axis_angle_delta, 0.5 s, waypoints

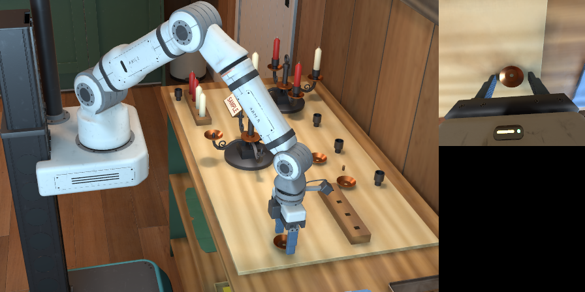R 447 -450 33, 0 0 -100, 0 -100 0, 70. Base. Camera -6 -1535 998, 22 83 -52, 97 -24 3

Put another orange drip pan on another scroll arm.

position: 0.0 0.0 -0.6; gripper: 4.7
base: 0.0 0.0 0.0
